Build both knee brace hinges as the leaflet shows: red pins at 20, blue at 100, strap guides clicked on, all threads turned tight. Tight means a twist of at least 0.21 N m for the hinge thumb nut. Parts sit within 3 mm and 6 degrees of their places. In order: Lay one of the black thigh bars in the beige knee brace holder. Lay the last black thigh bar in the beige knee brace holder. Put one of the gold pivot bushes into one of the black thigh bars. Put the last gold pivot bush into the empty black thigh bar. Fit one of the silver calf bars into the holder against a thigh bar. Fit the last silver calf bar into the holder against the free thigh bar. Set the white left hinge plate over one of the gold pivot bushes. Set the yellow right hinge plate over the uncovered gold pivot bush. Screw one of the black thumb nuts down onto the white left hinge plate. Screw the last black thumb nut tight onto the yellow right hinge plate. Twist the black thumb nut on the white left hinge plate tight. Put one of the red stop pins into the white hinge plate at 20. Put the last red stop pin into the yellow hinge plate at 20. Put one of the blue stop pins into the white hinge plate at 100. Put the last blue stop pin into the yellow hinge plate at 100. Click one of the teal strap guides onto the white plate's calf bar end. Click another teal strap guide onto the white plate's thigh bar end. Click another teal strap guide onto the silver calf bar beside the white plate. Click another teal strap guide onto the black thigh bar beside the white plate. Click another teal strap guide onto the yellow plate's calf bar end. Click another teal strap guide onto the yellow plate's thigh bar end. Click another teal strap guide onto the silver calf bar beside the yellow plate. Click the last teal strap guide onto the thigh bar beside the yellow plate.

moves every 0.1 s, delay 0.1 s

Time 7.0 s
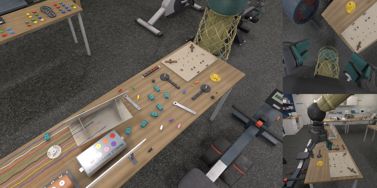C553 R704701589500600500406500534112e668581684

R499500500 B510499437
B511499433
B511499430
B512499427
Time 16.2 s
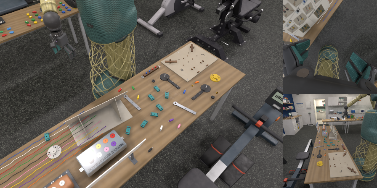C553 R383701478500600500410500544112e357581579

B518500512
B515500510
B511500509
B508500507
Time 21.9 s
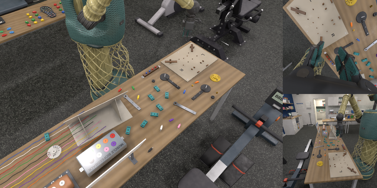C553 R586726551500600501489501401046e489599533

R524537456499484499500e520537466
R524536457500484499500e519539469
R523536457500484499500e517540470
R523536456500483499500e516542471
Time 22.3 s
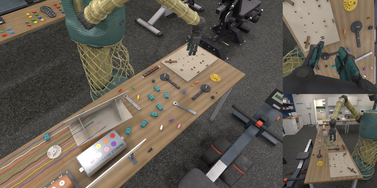C553 R596742531500600501513501401046e498616517

R524536456499483499500e515543473
R524536456499484499500
R524536457500484499500
R524536457500484499500
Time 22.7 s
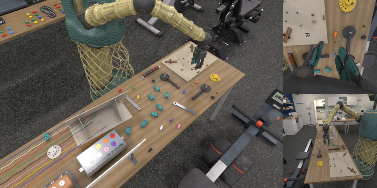C553 R606758512499600500538501407046e505636504

R524536457499484499500
R522534460499485499500
R519531465500487499500
R514530476500491499500
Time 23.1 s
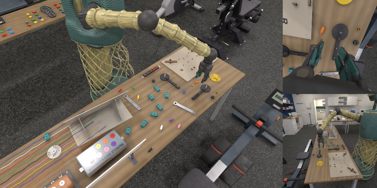C553 R615775493499600500559501419046e511658497

R508530487499495499500
R504524496
R502515500
R501506501
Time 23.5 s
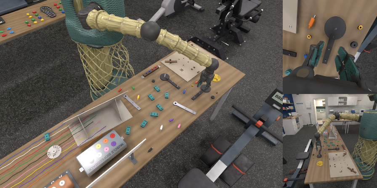C553 R619788485499600500566501425046e514672497

hold
hold
hold
R500499500
hold
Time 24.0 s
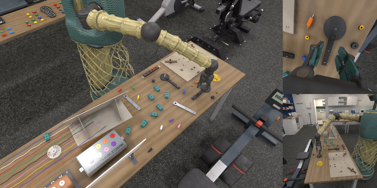C553 R619789486500600500566500425046e515673497

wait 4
R500499501
hold
hold
R500500501
hold
R500501500
R499507500
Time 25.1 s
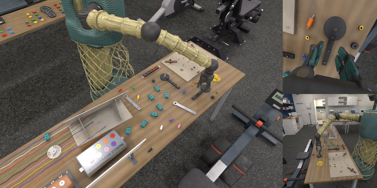C553 R620789486500600500566500425046e515673497

R499514500500499500489e500512497
R499523500
R499528500
R499525500
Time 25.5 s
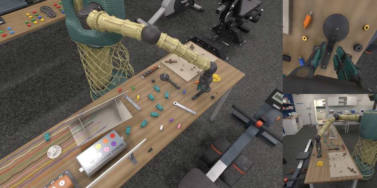C553 R619797486500600500566500425035e515678496

R500516500
R499508501
hold
R500500500
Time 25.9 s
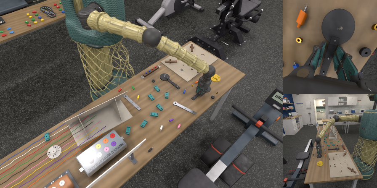C553 R619803486500600500566500425035e516683497

R500500500500500500465
hold
hold
hold
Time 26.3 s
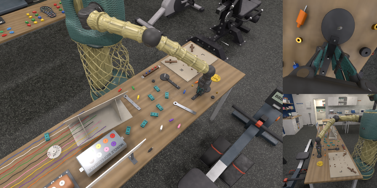C553 R619803486500600500566500425023e516683497

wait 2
R500494500
R500487500
R500476501500499499500
R498467503500496499500
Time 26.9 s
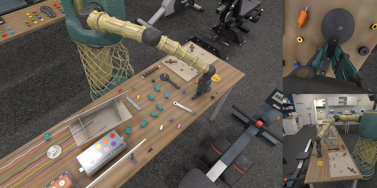C553 R619801485500600500566500425023e516681497

R495461507500491500500
R492462512501484501500
R489471516501477500500e488475490
R487481519500471500500e488481489
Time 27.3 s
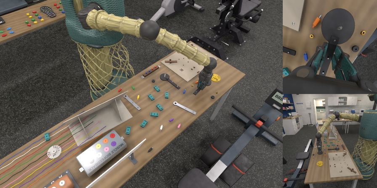C553 R617785489501600500576500435023e512668495

R486491522500468500500
R485497523500468500500
R487499521500471500500
R489499518500475500500
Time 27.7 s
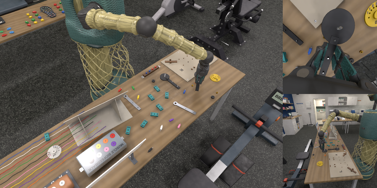C553 R611781498501600500597499477023e508661491

R492500512501483501500
R495499507500490501500
R497500503500495500500
hold
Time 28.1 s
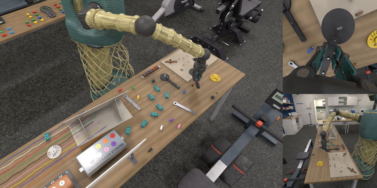C553 R608780504500600500600500505023e506659490

R500499500
hold
B500500501
B500500510
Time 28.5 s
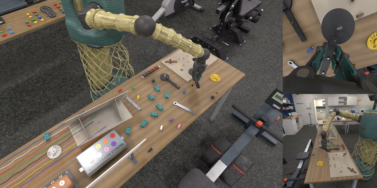C553 R607780504501600500600499506023e506659490

B500500525
R501500503 B500500541
R502500504 B500500554
B500500563
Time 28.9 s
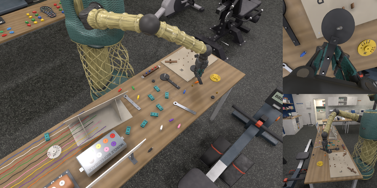C553 R615780517501600501599499513023e515659496

B500500565
R500499501 B500500563
R500499500 B500500555
B500500543
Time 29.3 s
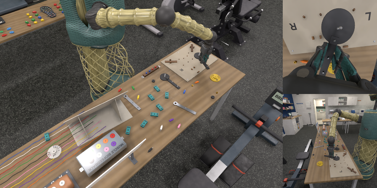C553 R633781558500600500595500532023e538659518

R499499498 B500500528
hold
R499499497
hold
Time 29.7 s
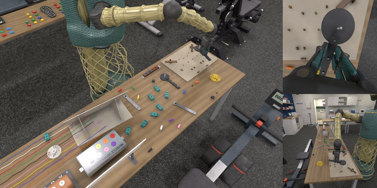C553 R638781578500600500592500540023e547659530

hold
hold
R498502501500498500500
R496506502500495500500
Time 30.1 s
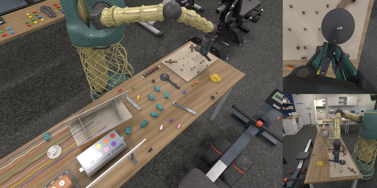C553 R638781577501600500592499540023e547659529

R494513504500491500500
R491518506500487500500
R489521507500486500500
R490520506500486500500
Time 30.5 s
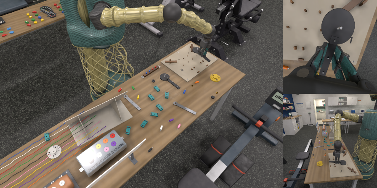C553 R635786578500600500586500552023e548661529

R493514504500490500500
R495509503500494500500
R497504502500497500500
hold
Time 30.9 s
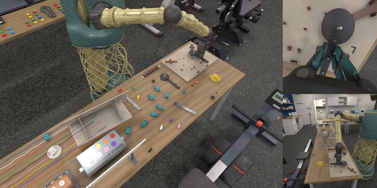C553 R632793580500600500577500564023e548665529

hold
hold
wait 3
R499505500
R498510501
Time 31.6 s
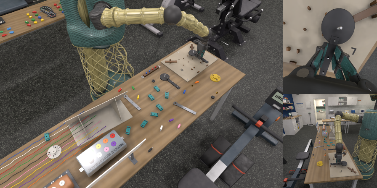C553 R632793581501600500576500565023e549665529

R498513501500499500500
R499512501
R499510501
R500508500e501507499
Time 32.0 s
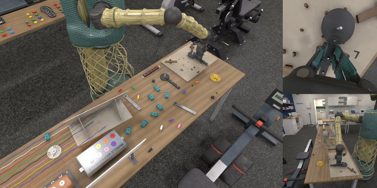C553 R631799581500600500575500566023e549668530

R500505500e500506497
hold
hold
hold
R500500500500500500520
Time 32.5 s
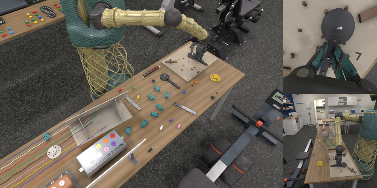C553 R631801581500600500575500566023e550670529

hold
hold
hold
hold
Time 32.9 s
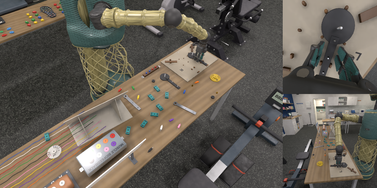C553 R631801581500600500575500566043e550670529

hold
R500493500
R500486500
R499474500
R497465499500500501503
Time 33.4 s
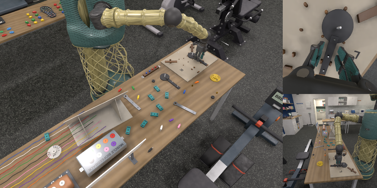C553 R631798581501600500575500566043e549668529

R493462494
R486467487
R477479477e482476472
R469489468e479480465
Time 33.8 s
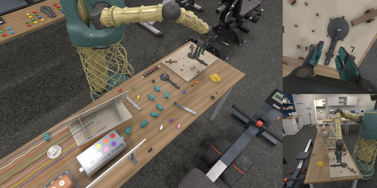C553 R628783578500600500575500566046e545656524

R462496461e476481462
R458499458e473480461
R456500457e472483461
R456500457e470484462
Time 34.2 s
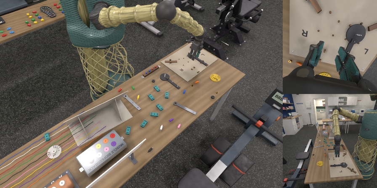C553 R612780562500600500575500566046e534647509

R456500456e468486462
R456500456e467487464
R457500456e465489464
R457500456e464491465
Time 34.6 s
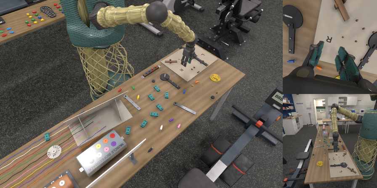C553 R592780543500600500575499566046e520640492

R457500457e461491465
R458500458e461494467
R464501464e465497472
R472504471e473500479
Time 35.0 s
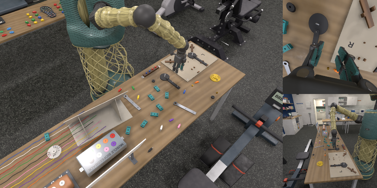C553 R573780525500600501575499566046e502637477

R482512481499501500500e488504488
R490519490
R496519496
R499515499
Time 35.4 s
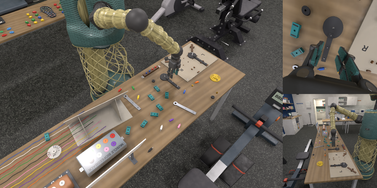C553 R563785516501600500576499565046e495639471

R500507500
hold
R499500501
hold
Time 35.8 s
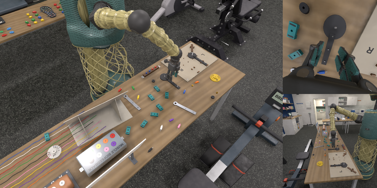C553 R563789515500600500576500565046e498640471

R501500501
hold
hold
hold
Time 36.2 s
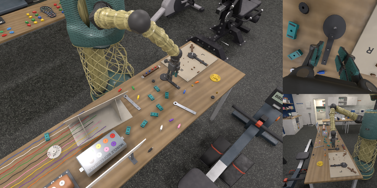C553 R563789516500600500576500565046e498640471

R499506500
R499514499500499500488
R499523499e510513501
R499527500e513517502
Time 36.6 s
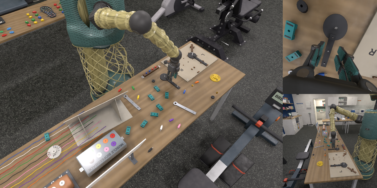C553 R563793515500600500575500566034e500642472

R499524500
R500517500
R500508501
hold
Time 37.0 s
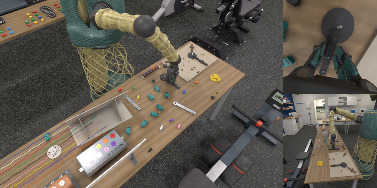C553 R563803515500600500575500566034e505648473

hold
R500500500500500500465
hold
hold
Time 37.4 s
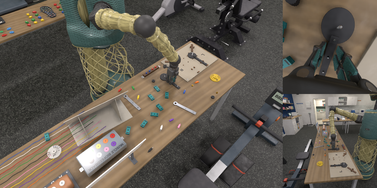C553 R563803515500600500575500566029e505648473

hold
hold
hold
R500493501
R500485501
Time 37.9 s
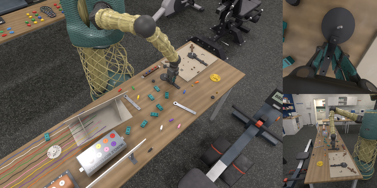C553 R563803515500600500575500566023e505648473

R502471503
R506460507e484481497
R514458516e491481503
R522464525e505484514
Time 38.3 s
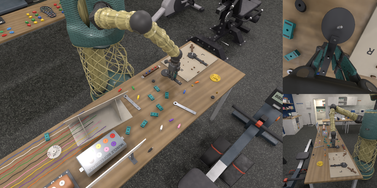C553 R565789517501600500575500566023e500642472

R533476535e521491524
R541487543e533499531
R543495547e539505535
R544498547e539509536
